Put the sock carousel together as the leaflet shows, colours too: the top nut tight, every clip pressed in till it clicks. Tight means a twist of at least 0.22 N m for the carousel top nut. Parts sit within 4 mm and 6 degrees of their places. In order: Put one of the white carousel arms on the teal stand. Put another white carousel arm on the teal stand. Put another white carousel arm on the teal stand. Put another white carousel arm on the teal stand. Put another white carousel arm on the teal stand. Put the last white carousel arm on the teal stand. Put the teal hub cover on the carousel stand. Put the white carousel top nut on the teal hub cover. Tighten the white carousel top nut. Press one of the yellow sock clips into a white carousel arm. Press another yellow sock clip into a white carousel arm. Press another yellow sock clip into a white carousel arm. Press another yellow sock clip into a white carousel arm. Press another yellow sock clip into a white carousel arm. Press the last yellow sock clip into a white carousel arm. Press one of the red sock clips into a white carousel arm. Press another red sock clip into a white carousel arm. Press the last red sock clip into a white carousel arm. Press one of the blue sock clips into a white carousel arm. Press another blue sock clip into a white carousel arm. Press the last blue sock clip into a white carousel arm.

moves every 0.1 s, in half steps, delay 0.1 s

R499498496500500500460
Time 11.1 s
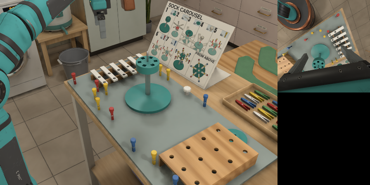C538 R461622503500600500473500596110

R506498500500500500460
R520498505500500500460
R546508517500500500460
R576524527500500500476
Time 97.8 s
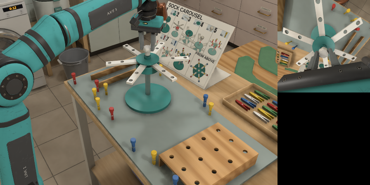C538 R505639496500600500413500550032

R499504496500650500500
R499504496500650500500
R499504496500650500500
R499504496500650500500
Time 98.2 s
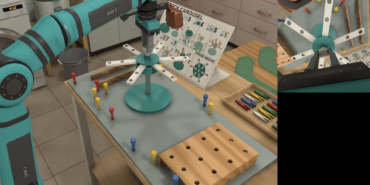C538 R505639496500600500467500594032

R497504497500650500500
R497504497500650500500
R497504497500650500500
R497504497500650500500
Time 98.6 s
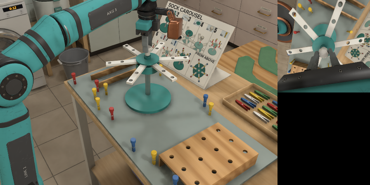C538 R505639496500600500555500584032

R497504497500650500500
R497504497500650500500
R497504497500650500500
R498504499500648500500
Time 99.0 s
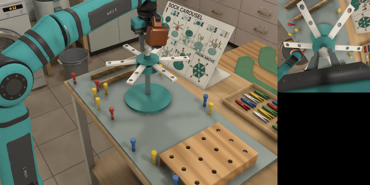C538 R505639496500600500598500518032

R498504499500628500500
R498504499500586500500
hold
R498504499500518500500
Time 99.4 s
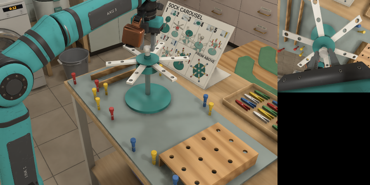C538 R505639496500600500590500456032

hold
hold
hold
R498504499500500500512
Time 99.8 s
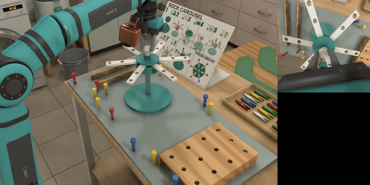C538 R505639496500600500588500452032

hold
hold
hold
R499496496500480500500
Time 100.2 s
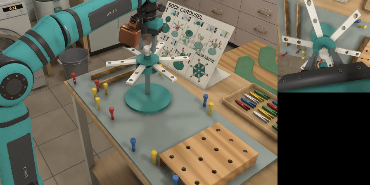C538 R505640497500600500588500452044

R499496496500438500500
R499496496500396500500
R499496496500368500500
R497496497500356500500
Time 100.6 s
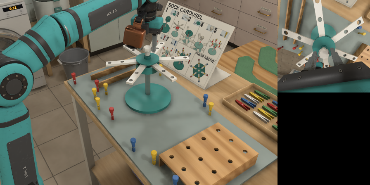C538 R505640496500600500597500475044

R498496499500352500500
R498496499500352500500
R499496498500352500500
R499496496500352500500
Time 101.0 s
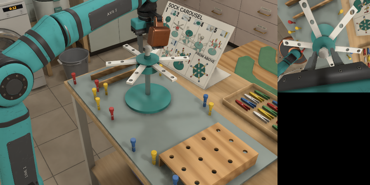C538 R505640496500600500586500551044

R499496496502352499500
R497496497502352499500
R498496499502352499500
R498498499500352500500
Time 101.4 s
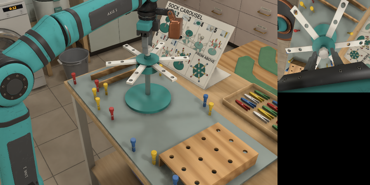C538 R505639496500600500522500598044

R499498498500352500500
R499498496500350500500
R499496496502350499500
R499496496502352499500
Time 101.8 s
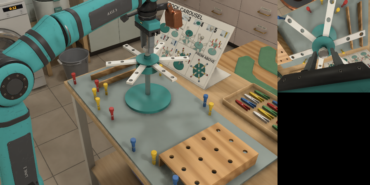C538 R505640496500600499444500583044

R499496496502352499500
R499496498500352500500
R498496499500352500500
R498496499500352500500
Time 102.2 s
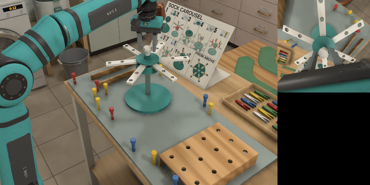C538 R505639496500600500401500516044

R499496496500352500500
R499496496500352500500
R499498496500352500500
R499498498498352501500
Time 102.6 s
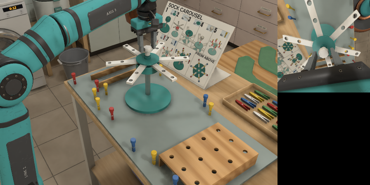C538 R505639496501600500427501432044

R499498498498350501500
R499496498498350501500
R498496499500352500500
R497496497500354500500
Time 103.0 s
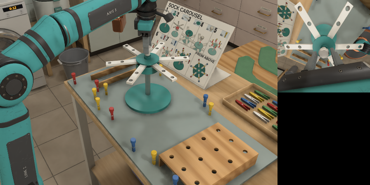C538 R505639496501600500490500401044

R497496497500388500500
R499496496498432501460
R499498498498470501460
R499498498500490500460
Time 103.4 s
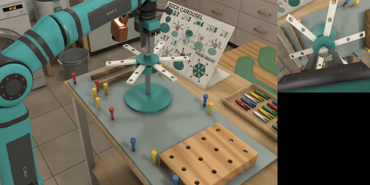C538 R505639496500600500553500415043

R499498498500498500490
R499498498500504500490
R499498498500538500490
R499498498500582500500
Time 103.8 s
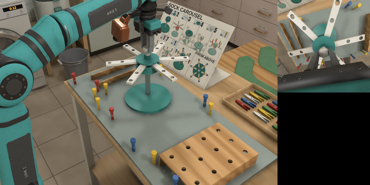C538 R505639496500600500556500417032

R499498498500620500500
R499498498500638500500
R499498498500646500500
R499498498500648500500
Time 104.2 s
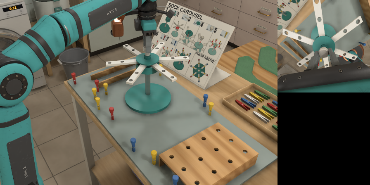C538 R505639496500600500508500400032

R499498498500650500500
R499498498500650500500
R499498498500650500500
R499498496500648500500
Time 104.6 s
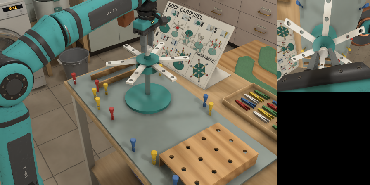C538 R505639496500600500426500433032

R499498496500648500500
R497498497500648500500
R497498497500648500500
R497498497500648500500
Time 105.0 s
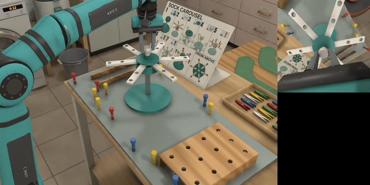C538 R505639496500600500400500498032

R497498497500648500500
R497498497500648500500
R497498497500650500500
R497498497500650500500
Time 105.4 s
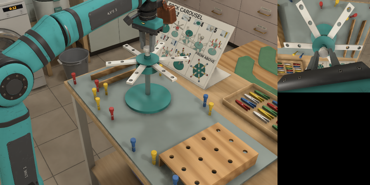C538 R505639496500600500429500571032

R497498497500650500500
R497498497500648500500
R498498499500648500500
R498498499500648500500
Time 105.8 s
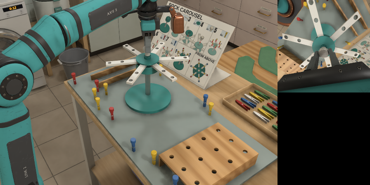C538 R505639496500600500504500600032

R498498499500648500500
R498498499500648500500
R498498499500648500500
R498498499500648500500
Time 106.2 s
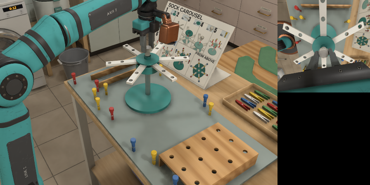C538 R505639496500600500575500566032

R498498499500648500500
R498498499500648500500
R498498499500636500500
R498498499500596500500
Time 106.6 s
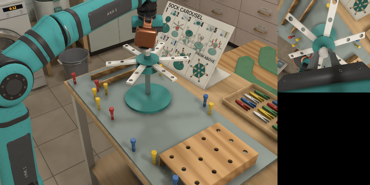C538 R505639496500600500600500491032

hold
hold
hold
hold
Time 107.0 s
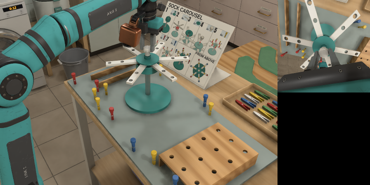C538 R505639496500600500588500452032

hold
R498498499500500500512
hold
hold
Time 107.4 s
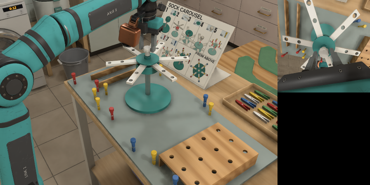C538 R505639496500600500587500451044

hold
R499498496500486500500
R499498496500446500500
R499498498500402500500
R499496498500372500500
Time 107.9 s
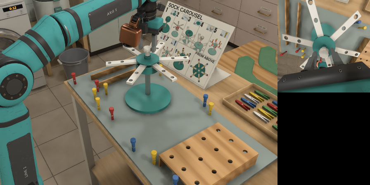C538 R505639496500600500591500458044

R499496498500358500500
R497496497500354500500
R497498497502352499500
R497498497502352499500
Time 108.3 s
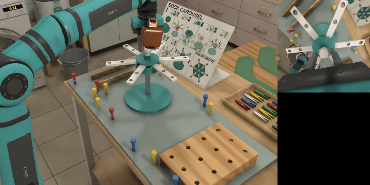C538 R505639496500600500596500529044

R499498498502350499500
R499496498500350500500
R499496498499352498500
R497496497500352500500
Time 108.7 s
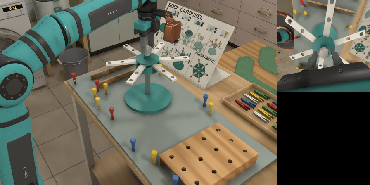C538 R505639496500600500535500594044

R497498497502352499500
R499498496502352499500
R499498498502352499500
R499496498500352500500
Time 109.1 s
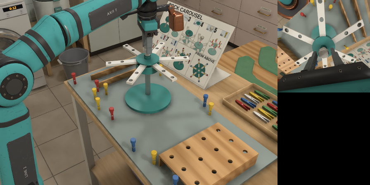C538 R505639496500600500466500594044

R498496499500352500500
R499498496500352500500
R499498496500352500500
R499498496500350500500
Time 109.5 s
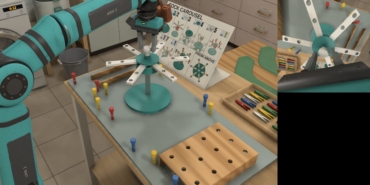C538 R505639496500600500405500530044

R499496498500350500500
R498496499501352502500
R497496497501352502500
R499498496500352500500
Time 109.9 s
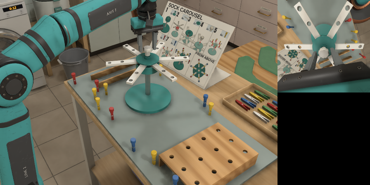C538 R505639496501600500408500460044

R499498496500352500500
R499498498500352500500
R499498498500352500500
R499498498498352501500
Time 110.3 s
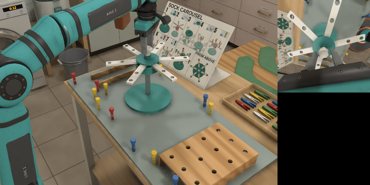C538 R505639496500600500466500406044

R498496499498352501500
R498496499498380501500
R498496499500422500460
R499498496500464500460
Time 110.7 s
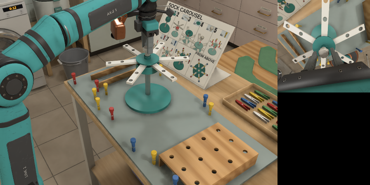C538 R505639496500600500542500409044

R498498499500488500467
hold
hold
R498498499500528500500
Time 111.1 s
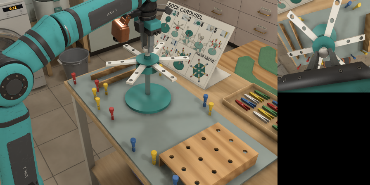C538 R505639496500600500556500417032

R498498499500572500500
R498498499500612500500
R498498499500636500500
R498498499500646500500
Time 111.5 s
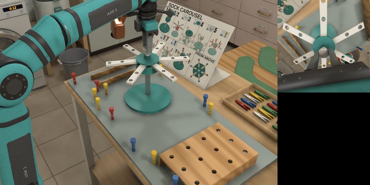C538 R505639496500600500512500401032

R498498499500650500500
R498498499500650500500
R498498499500650500500
R498498499500650500500
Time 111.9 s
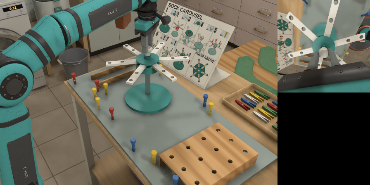C538 R505639496500600500437500423032

R498498499500650500500
R498498499500650500500
R498498499500652500500
R498498499500652500500
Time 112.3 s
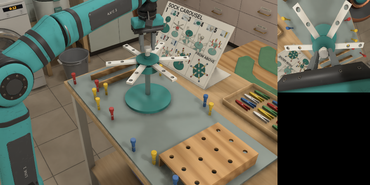C538 R505639496500600500402500482032

R498498499500652500500
R498498499500650500500
R498498499500650500500
R498498499500650500500
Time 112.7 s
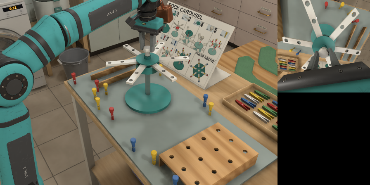C538 R505639496500600500426500568032

R498498499500650500500
R498498499500650500500
R498498499500650500500
R498498499500650500500
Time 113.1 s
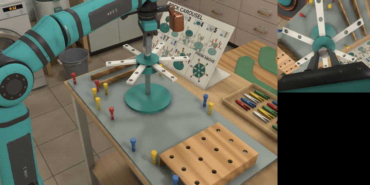C538 R505640496500600500488500599032

R498498499500652500500
R498498499500652500500
R498498499500652500500
R498498499500650500500
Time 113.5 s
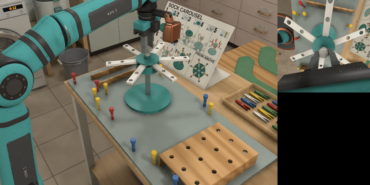C538 R505640496500600500564500577032

R498498499500650500500
R498498499500650500500
R498498499500650500500
R498498499500644500500
